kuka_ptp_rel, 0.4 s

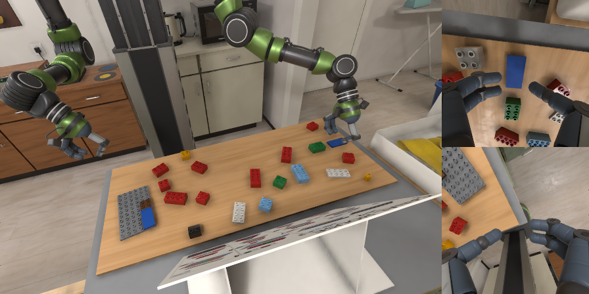R joints -1 -13 110 39 -88 104, 391 -144 122, 0 0 -100, -19 -98 0, 40, tips 0 -29 130, 12 28 131, -12 28 131. L joints 62 23 53 38 -56 111, 383 678 36, 0 0 -100, 99 17 0, 39, tips 0 29 130, 12 -28 131, -12 -28 130. Torso joints 822. Camera 941 231 547, -76 4 -64, 13 99 -9

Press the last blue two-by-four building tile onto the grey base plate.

R: PTP_REL {A1 -0.05, A2 -0.02, A3 0.02, A4 -0.02, A5 0.03, A6 0.04}
R: GRIP(40.2)
L: PTP_REL {A1 -0.30, A2 1.30, A3 -5.92, A4 2.18, A5 3.73, A6 -3.44}
L: GRIP(39.4)
